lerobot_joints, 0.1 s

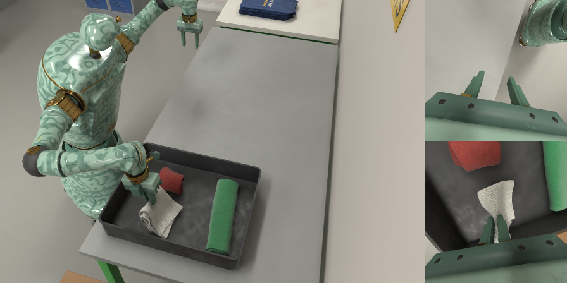R joints 143 69 -111 88 -118 109 -106, 588 -469 107, 19 -2 -98, 98 -4 19, 9. L joints 158 65 -106 110 -115 140 -96, 462 332 203, -1 0 -100, -100 -1 1, 51. Torso joints 120. Base. Camera 952 -1039 1063, -18 67 -72, 96 27 1
{"right_j1.pos": 143.0, "right_j2.pos": 69.0, "right_j3.pos": -111.1, "right_j4.pos": 87.6, "right_j5.pos": -118.3, "right_j6.pos": 108.7, "right_j7.pos": -105.5, "right_grip.pos": 8, "left_j1.pos": 158.4, "left_j2.pos": 64.8, "left_j3.pos": -105.9, "left_j4.pos": 110.0, "left_j5.pos": -114.9, "left_j6.pos": 139.6, "left_j7.pos": -96.1, "left_grip.pos": 46, "t1.pos": 120.5, "forward.pos": 0.0, "left.pos": 0.0, "turn_left.pos": 0.0}

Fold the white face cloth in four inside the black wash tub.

{"right_j1.pos": 143.4, "right_j2.pos": 67.6, "right_j3.pos": -107.4, "right_j4.pos": 85.1, "right_j5.pos": -118.3, "right_j6.pos": 104.0, "right_j7.pos": -104.0, "right_grip.pos": 5, "left_j1.pos": 158.3, "left_j2.pos": 64.8, "left_j3.pos": -105.9, "left_j4.pos": 109.9, "left_j5.pos": -114.9, "left_j6.pos": 139.6, "left_j7.pos": -96.1, "left_grip.pos": 46, "t1.pos": 120.5, "forward.pos": 0.0, "left.pos": -0.1, "turn_left.pos": 0.0}
